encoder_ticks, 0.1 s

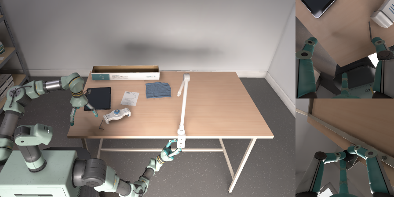R joints 9 24 17 62 27 92 -84, 381 -655 630, 9 -65 76, -11 75 65, 16, tips 0 -6 138, 20 5 144, -21 6 144. L joints 117 1 -89 79 -104 118 -50, 446 -71 816, 0 0 -100, 0 -100 0, 142, tips 0 82 147, 71 -41 147, -71 -41 147. Torso joints 24. Camera -525 -430 1712, 78 -2 -62, -1 -100 1
2153,2326,2243,2759,2354,3095,1094,16,0,-6,138,20,5,144,-21,6,144,3374,2063,1031,2952,866,3390,1477,142,0,82,147,71,-41,147,-71,-41,147,24

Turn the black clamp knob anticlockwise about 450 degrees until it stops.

2041,2441,2132,2781,2398,3077,1358,2,0,-7,138,-3,-2,132,4,-2,131,3374,2062,1030,2949,866,3391,1475,142,0,82,147,71,-41,147,-71,-41,147,24
